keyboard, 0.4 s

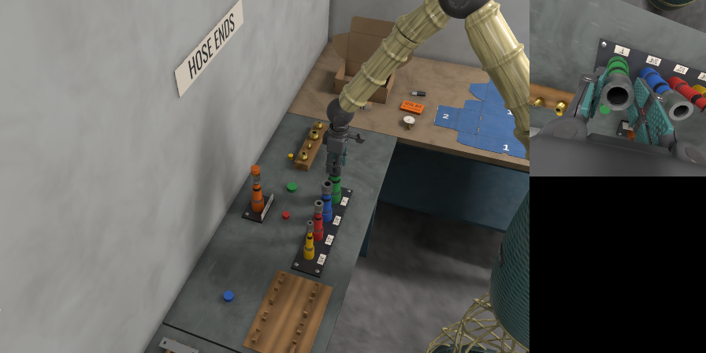R 195 1207 1207, 0 100 -1, -38 -1 -92, 42. Base. Camera 1388, -3 72 69, 100 4 0

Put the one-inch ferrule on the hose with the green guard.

> f3 x10
